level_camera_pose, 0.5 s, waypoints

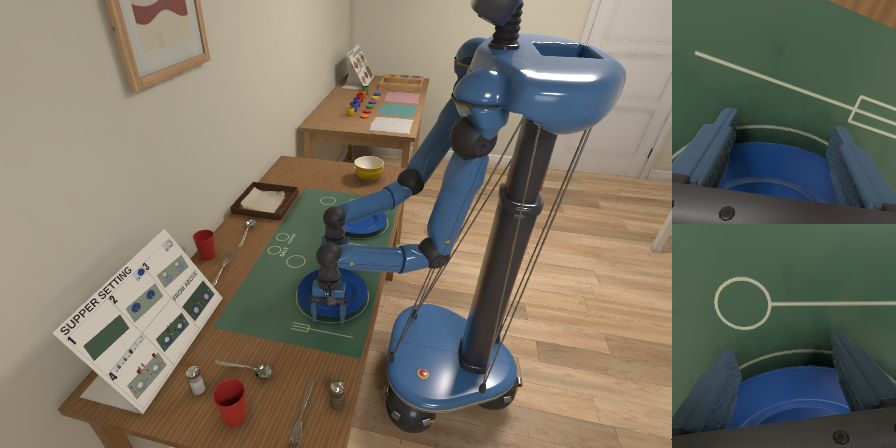R -7 930 1104, 1 99 12, 100 0 -8, 77. L -29 930 855, -2 99 -12, -100 -1 9, 76. Base. Camera 1719, 0 56 83, 100 1 0
R498733526501599512600500492077 L493733464498599488400499509076 B500500500

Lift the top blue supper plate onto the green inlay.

R498732527501600510600500492076 L493732462499600490400500508075
